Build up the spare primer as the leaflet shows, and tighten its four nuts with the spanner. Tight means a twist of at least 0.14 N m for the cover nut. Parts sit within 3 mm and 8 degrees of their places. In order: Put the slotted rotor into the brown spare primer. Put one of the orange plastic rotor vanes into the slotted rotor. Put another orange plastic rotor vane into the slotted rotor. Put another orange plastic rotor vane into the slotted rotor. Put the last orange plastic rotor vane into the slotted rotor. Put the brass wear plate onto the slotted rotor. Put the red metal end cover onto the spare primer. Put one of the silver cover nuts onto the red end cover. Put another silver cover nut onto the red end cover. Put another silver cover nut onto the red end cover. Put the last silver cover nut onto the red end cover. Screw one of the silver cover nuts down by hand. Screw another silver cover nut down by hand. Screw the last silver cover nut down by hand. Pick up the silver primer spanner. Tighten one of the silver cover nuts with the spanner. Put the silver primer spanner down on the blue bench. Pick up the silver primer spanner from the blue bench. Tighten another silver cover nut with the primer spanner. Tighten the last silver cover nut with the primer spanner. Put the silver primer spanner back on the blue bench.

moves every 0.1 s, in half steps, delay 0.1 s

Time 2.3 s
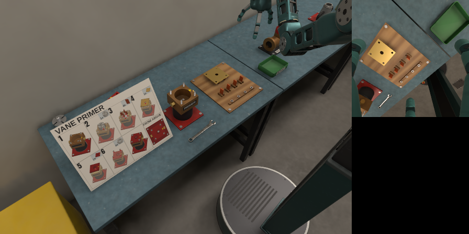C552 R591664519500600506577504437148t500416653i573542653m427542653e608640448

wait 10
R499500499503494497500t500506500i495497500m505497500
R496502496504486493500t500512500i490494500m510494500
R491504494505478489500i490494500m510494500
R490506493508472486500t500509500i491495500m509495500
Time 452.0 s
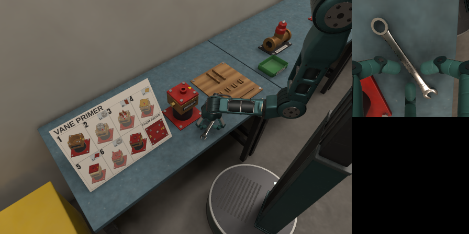C552 R535737423500600500497500400035t500475637i522513637m478513637e595658389

R497510499500492500500
R499512498
R499512498
R500508500
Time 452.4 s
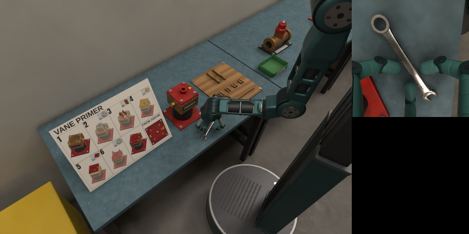C552 R534739423500600500500500400035t500475637i522513637m478513637e594658389

R500506500
hold
hold
Rt500504500i498499500m502499500
Rt500510500i493496500m507496500
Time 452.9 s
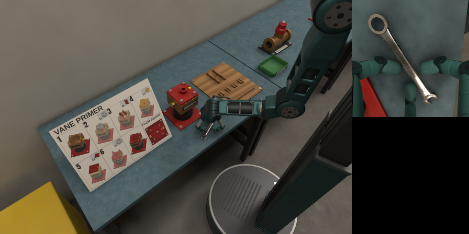C552 R534740423500600500500500400034t500475636i522513636m478513636e594658389

Rt500513500i490494500m510494500
Ri490494500m510494500
Rt500500499i498499498m502499498
R500502500t500499498i497498497m502499497
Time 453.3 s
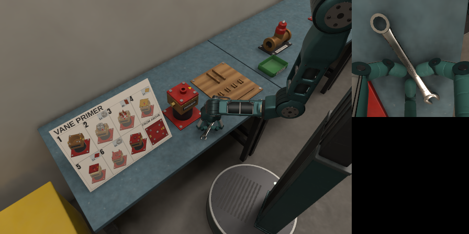C552 R534739423500600500500500400016t500486637i516509638m486508637e594658389

Ri497498496
Rt500503499i494497497m504498498
hold
hold
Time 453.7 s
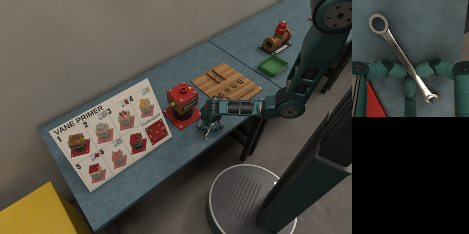C552 R534740423500600500500500400015t500486635i516509636m486508635e594658389

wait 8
R500500500
R500498500
R500492500
R500486500
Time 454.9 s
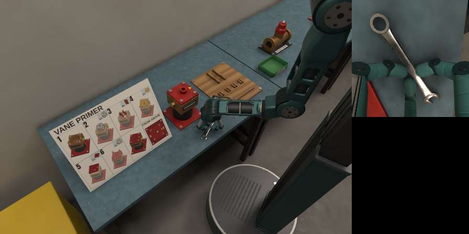C552 R534739423500600500500500400015t500486636i515509636m487508636e594658389

R500482500
R500478500
R500476500
R500484500
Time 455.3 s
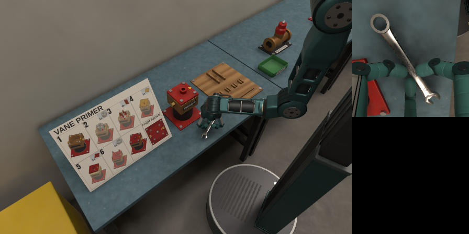C552 R534735423500600500500500400015t500486636i515509636m487508636e596658389

R500494500
hold
hold
R498478501502496499500
R499452503502492499500
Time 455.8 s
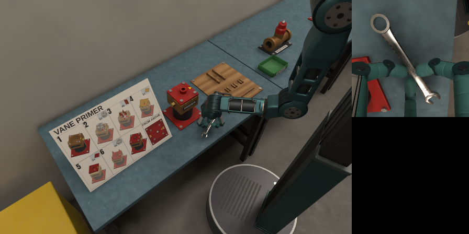C552 R534734423500600500500500400015t500486636i515509636m487508636e596658389

R499426506502488496500
R496406509502486496500
R491396515502484496500
R487396524504482495500
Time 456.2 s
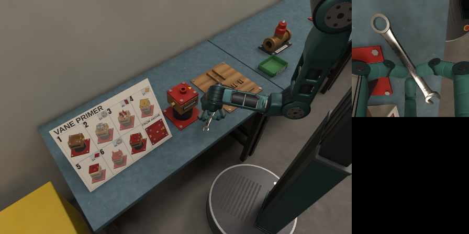C552 R534716424502600502510502400015t500486635i515509636m487508635e598658388

R481398538504482495500
R476404550504482495500
R470414563504482495500
R466428575504482495500
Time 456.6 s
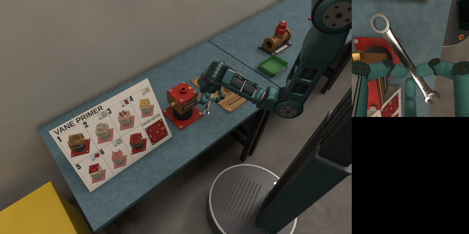C552 R528692435505600506525505403015t500486635i515509637m487508635e588658391

R461446585505484497500
R458462592505484497500
R455484595505482497500
R458506592506482499500
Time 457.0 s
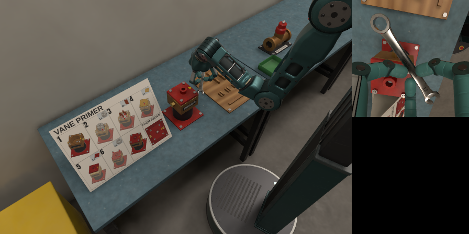C552 R521684452506599509535507407015t500486635i515509637m487508635e573656401

R470538565506484499500
R482564537504486500500
R494562513504490500500
R498544501503494501500
